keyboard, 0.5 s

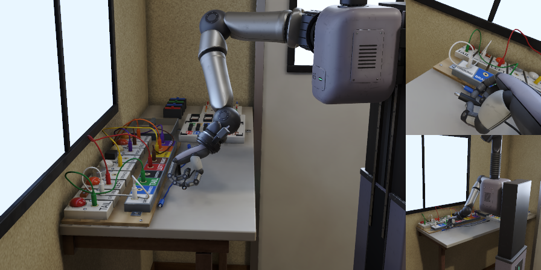R -47 507 1282, -5 86 -50, -100 -1 9, 1, tips 14 28 90, 16 48 91, 5 36 57, -8 34 51. Base. Camera 543, 0 28 96, 100 0 0

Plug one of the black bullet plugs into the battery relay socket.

> a45 r46 w70 i23 q12 j10 x1 thumb 0 1 0 index 1 -2 0 middle 0 1 -2 ring 0 1 -3
